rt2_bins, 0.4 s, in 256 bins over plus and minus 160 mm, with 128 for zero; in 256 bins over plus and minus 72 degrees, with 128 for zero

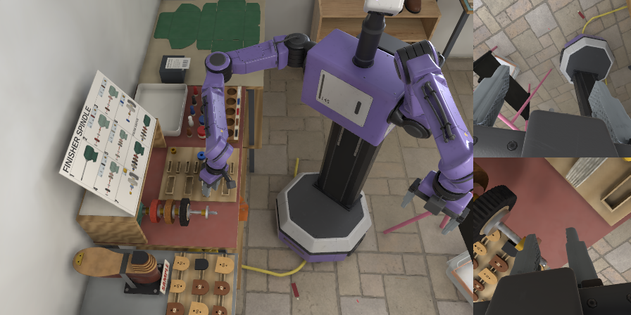R 601 -187 149, 22 -9 -97, -98 -5 -21, 32. L 423 413 492, 0 0 -100, 0 -100 0, 94. Camera 1018 396 1347, -40 -42 -82, -69 73 -4

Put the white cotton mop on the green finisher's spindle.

0 115 106 130 133 134 100 168 128 128 128 128 128 128 0
